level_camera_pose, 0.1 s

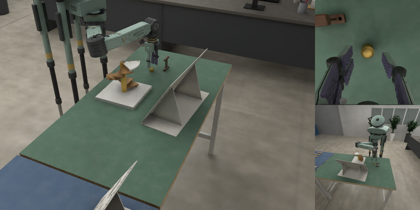R -24 890 1672, 0 100 0, -52 0 -85, 52. Base. Camera 947, 1 58 81, 100 -1 0
R494722668500600500448500415052 B500500500

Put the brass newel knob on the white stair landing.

R494727668
